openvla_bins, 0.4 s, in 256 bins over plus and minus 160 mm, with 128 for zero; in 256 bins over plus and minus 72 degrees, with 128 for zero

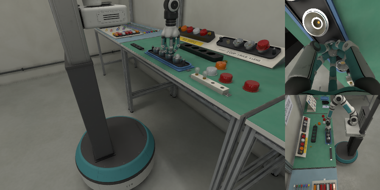R 168 -267 976, 6 84 53, 55 42 -72, 20, tips 0 -18 146, 15 -10 146, 14 12 146, -9 16 147, -18 0 147. Base. Camera 1167, -6 -84 -53

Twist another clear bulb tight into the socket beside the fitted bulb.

128 119 123 128 128 128 39 128 125 129 130 127 128 129 129 128 126 130 127 126 126 128 128 128 128
